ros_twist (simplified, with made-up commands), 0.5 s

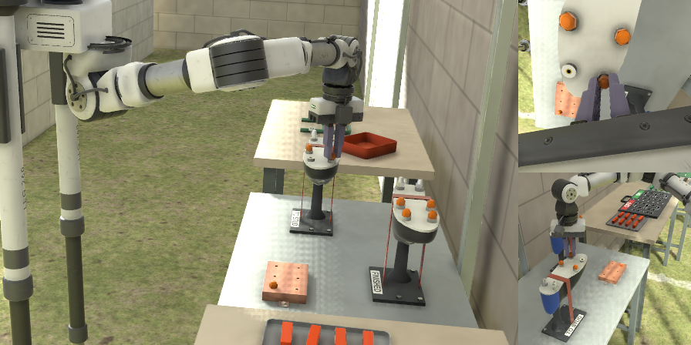R 720 151 913, 0 0 -100, 88 48 0, 13. Base. Camera 695 -1419 1390, -8 94 -32, 99 10 5

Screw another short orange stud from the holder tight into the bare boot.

twist: {linear: {x: -0.001, y: -0.001, z: 0.000}, angular: {x: 0.00, y: 0.01, z: -0.90}}
gripper: {position: 0.028}
cmd_vel: {linear: {x: 0.000, y: 0.000}, angular: {z: 0.000}}
